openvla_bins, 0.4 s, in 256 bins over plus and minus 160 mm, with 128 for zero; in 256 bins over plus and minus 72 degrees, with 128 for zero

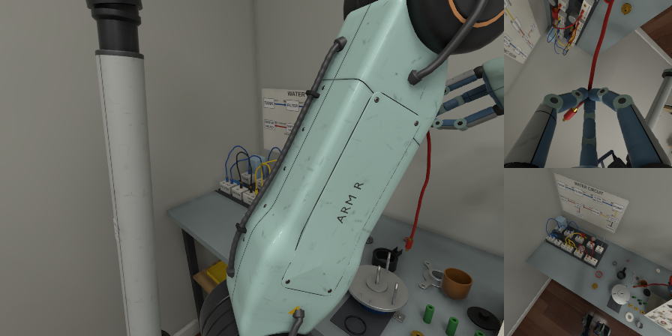R 334 -100 495, -58 31 75, -68 32 -66, 2, tips 0 -8 147, 7 6 147, -6 7 147. Base. Camera 590, -5 -93 -38

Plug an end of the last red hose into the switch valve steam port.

128 128 128 128 128 128 40 128 128 128 128 128 128 128 128 128 128 128 128
